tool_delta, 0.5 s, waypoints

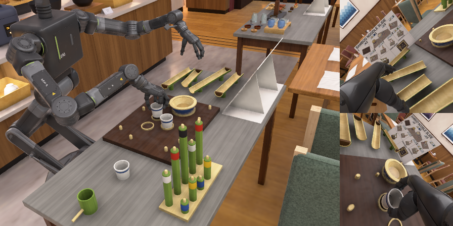R -105 718 1182, 2 100 -3, 99 -2 17, 49, tips 15 13 124, 23 76 126, 6 77 126, -10 42 56, -22 42 51. L 75 626 1555, 0 100 0, -80 0 60, 96, tips 15 12 123, 21 -106 124, 4 -106 125, -13 -107 122, -28 -104 102. Base. Camera 801, -3 54 84, 100 6 0

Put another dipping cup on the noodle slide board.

R500499510500499500485t501511499i499495499m500493499r500500500l500500500 L500500500
